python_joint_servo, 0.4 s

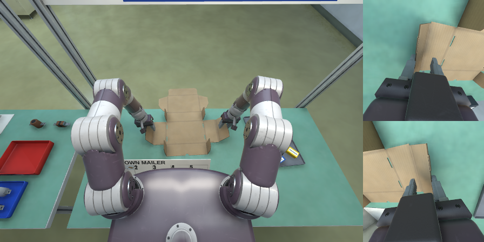R joints 15 56 25 76 20 27 -36, 481 -269 71, 1 15 -99, 5 -99 -15, 41. L joints 7 46 41 73 26 23 -29, 460 198 68, 0 -18 -98, 5 -98 18, 41. Torso joints 883. Base. Head 0 58. Camera 12 0 884, 53 0 -85, 0 -100 0
right.servo_j([0.267, 0.972, 0.433, 1.330, 0.344, 0.463, -0.629])
right.gripper.move(0.041)
left.servo_j([0.121, 0.797, 0.720, 1.270, 0.458, 0.409, -0.498])
left.gripper.move(0.041)
torso.move(0.883)
base.move(0.000, 0.000, 0.000)
head.move(0.001, 1.013)

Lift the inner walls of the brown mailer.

right.servo_j([0.254, 0.969, 0.429, 1.335, 0.335, 0.475, -0.614])
right.gripper.move(0.040)
left.servo_j([0.106, 0.794, 0.711, 1.280, 0.439, 0.405, -0.464])
left.gripper.move(0.040)
head.move(0.001, 1.011)
